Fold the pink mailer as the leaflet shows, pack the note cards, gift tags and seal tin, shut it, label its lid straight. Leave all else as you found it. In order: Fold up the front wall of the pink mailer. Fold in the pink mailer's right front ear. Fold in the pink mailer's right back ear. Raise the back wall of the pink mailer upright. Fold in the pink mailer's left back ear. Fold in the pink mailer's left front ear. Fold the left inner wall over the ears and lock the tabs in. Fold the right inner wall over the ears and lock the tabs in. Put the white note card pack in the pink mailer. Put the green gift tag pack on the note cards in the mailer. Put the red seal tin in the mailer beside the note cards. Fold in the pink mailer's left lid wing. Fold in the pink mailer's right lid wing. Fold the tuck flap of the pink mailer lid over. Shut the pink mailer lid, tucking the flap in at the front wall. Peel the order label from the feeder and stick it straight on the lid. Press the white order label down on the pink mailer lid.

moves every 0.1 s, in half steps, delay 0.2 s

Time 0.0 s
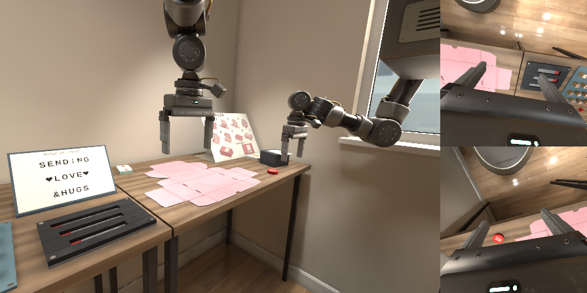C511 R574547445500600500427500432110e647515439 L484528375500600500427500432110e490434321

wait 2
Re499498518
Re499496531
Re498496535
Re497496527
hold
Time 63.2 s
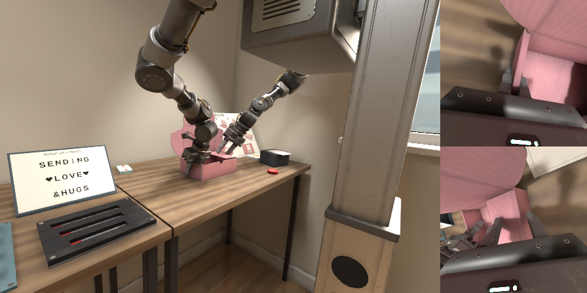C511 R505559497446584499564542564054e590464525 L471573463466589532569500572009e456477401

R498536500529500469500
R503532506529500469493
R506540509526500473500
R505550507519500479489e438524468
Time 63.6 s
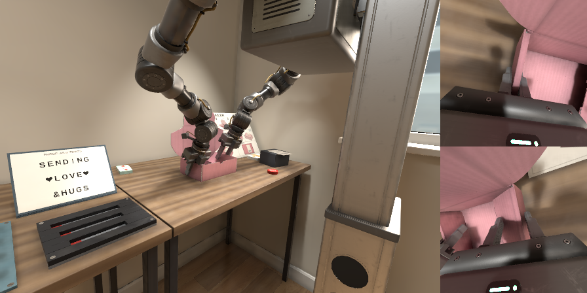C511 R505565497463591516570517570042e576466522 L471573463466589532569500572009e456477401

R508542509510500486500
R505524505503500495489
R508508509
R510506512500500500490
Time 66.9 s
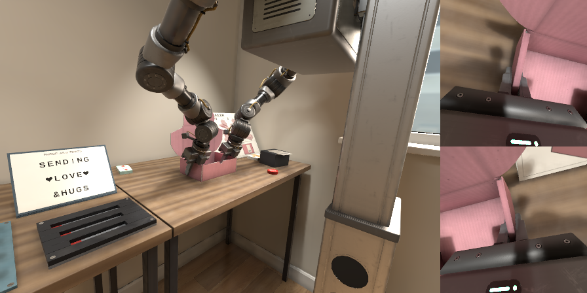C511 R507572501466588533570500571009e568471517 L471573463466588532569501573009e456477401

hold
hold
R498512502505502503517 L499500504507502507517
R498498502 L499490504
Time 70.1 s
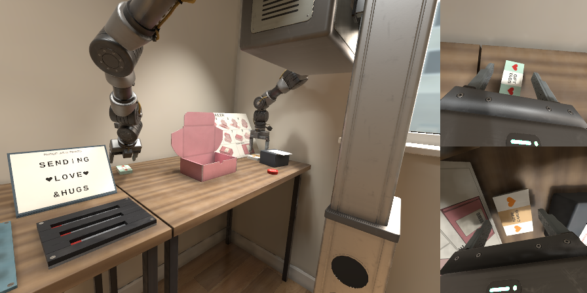C511 R564566563501600499573499432099e595458528 L397565469458571556580500560080e438470387

hold
hold
hold
R500498500
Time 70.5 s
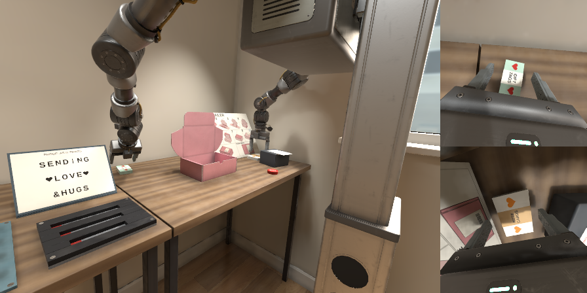C511 R564566563500600500573500431099e596458528 L397565469458571556580500560080e438470387

L500500500
hold
hold
hold
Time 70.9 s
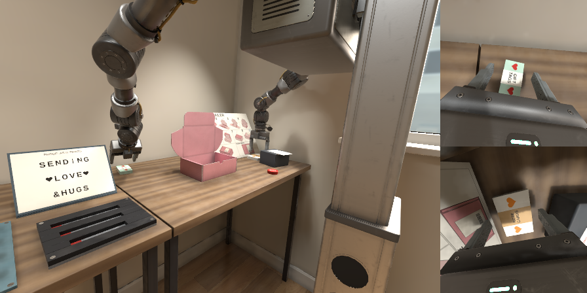C511 R564566563500600500573500431099e596458528 L397565470458571556580500560080e438470387

R502516498
R504532497
R506544497
R504540499500500500472
R502530500
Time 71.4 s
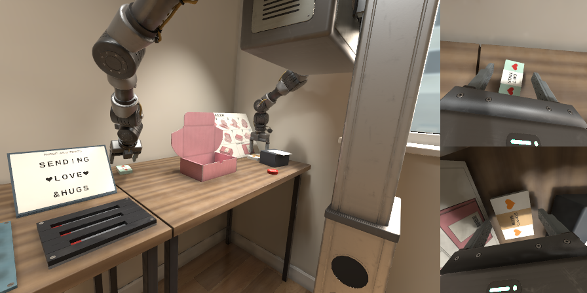C511 R564570563501600500573499431099e594460527 L397565470458571556580500560080e439470387

hold
hold
R502496498
R502496500500500500492
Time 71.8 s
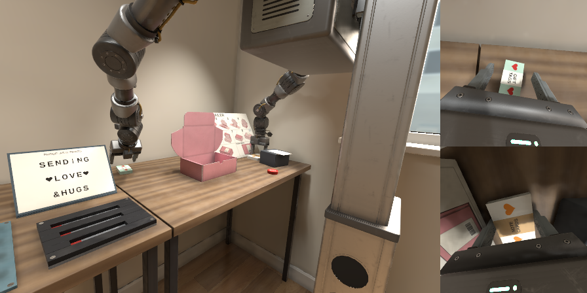C511 R564575563500600500573499431076e591465525 L397565470458571556580500560080e439470387

R500498500
hold
R498500498500500500504
R500498500
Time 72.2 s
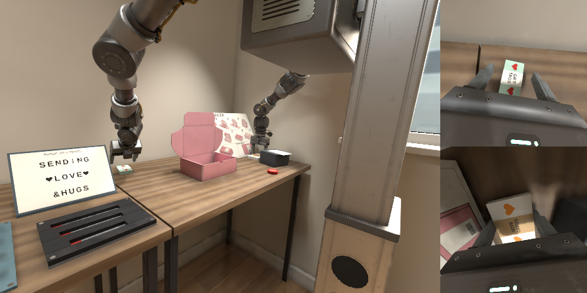C511 R564575563500600500573499431075e591464525 L397565470458571556580500560080e439470387

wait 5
L500500498
hold
hold
hold
R500484500
R498466500
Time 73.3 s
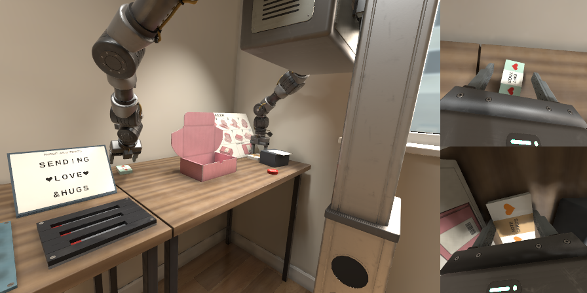C511 R564575563500600500573499431075e591464525 L397565469458571556580500560080e438470387

R494430501
R487404498e537430524
R469406475 L502498498
R450432446
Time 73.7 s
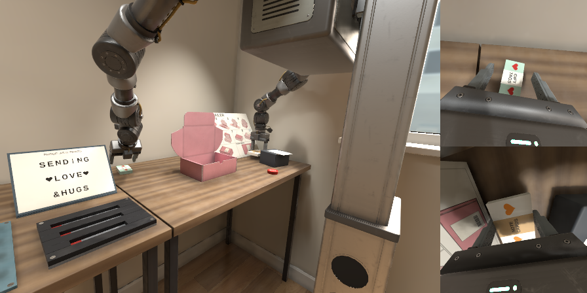C511 R564566563500600500573500431075e595460527 L397565469458571556580500560080e438471387

R434462422500500502500
R426482413
R427494407500500502500
R427498407
